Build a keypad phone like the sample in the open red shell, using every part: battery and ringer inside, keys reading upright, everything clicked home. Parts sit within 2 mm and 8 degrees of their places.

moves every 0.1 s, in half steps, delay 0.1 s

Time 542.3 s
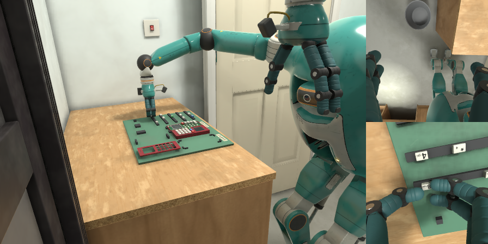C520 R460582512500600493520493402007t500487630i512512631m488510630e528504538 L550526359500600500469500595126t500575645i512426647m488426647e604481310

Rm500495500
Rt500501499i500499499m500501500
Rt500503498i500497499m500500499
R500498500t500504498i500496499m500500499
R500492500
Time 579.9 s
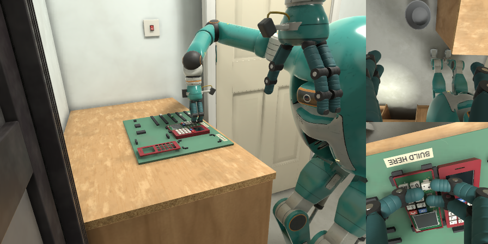C520 R508579476501600493517493402004t500487629i512512631m488506629e536495545 L550526359501600500469500595126t500575645i512426647m488426647e604481310

hold
hold
hold
Rt500502500i500497499
Rt500501500i500499500
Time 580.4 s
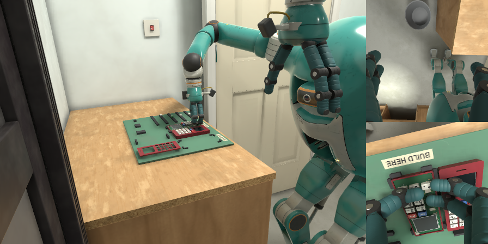C520 R508580476501600493518493402004t500487629i512512631m488506629e536496545 L550526359501600500469500595126t500575645i512426647m488426647e604481310

Rt500498500i500501500m500502500
R500502500t500497500i500503500m500503500
Rt500496500i500504500m500504500
Ri500502500
Rt500497500
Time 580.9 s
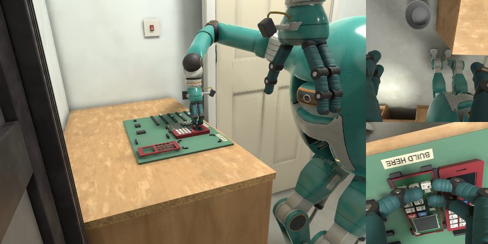C520 R508580476501600493518493402009t500485629i512515631m488509629e536496545 L550526359501600500469500595126t500575645i512426647m488426647e604481310

hold
R500498500
R500492500t500498501
R503484493494500499500t500500501m500503500
R512478482483500497500t500501501m500504501
R514480478479500498500t500502500m500504501
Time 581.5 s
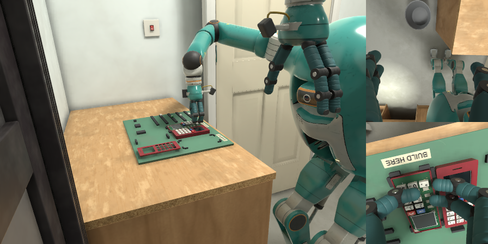C520 R509578475502599490518490402013t500482630i512515631m488511629e536495545 L550526359501600500469500595126t500575645i512426647m488426647e604481310

R508490487
R502498496496500498500
hold
hold
R500508500
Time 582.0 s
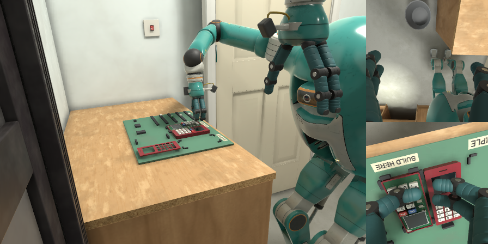C520 R511576473503598482517481403013t500484630i512515631m488514630e539495548 L550526359501600500469500595126t500575645i512426647m488426647e604481310

R500518497
R500518497
R502516499
R501514502
R500514503
